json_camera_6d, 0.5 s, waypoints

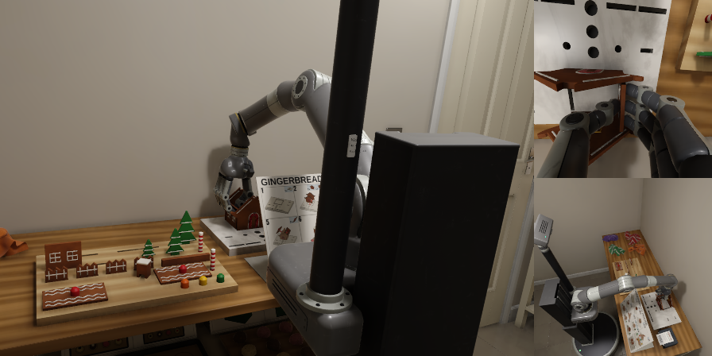R -116 95 1532, -14 97 20, -88 -2 -48, 2, tips 0 -15 176, 30 10 178, 0 10 178, -30 10 177. Base. Camera 594, 7 -96 -26
{"arm": {"position": [-0.116, 0.095, 1.532], "rotation": [0.462, 0.238, -0.854, -0.877, -0.025, -0.481], "gripper": 0.002, "thumb": [0.000, -0.015, 0.176], "index": [0.030, 0.010, 0.178], "middle": [0.000, 0.010, 0.178], "ring": [-0.030, 0.010, 0.177]}, "base": [0.000, 0.000, 0.000]}

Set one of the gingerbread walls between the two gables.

{"arm": {"position": [-0.117, 0.099, 1.533], "rotation": [0.462, 0.239, -0.854, -0.877, -0.025, -0.481], "gripper": 0.009, "thumb": [0.000, -0.019, 0.176], "index": [0.030, 0.014, 0.178], "middle": [0.000, 0.014, 0.179], "ring": [-0.030, 0.014, 0.178]}, "base": [0.000, 0.000, 0.000]}
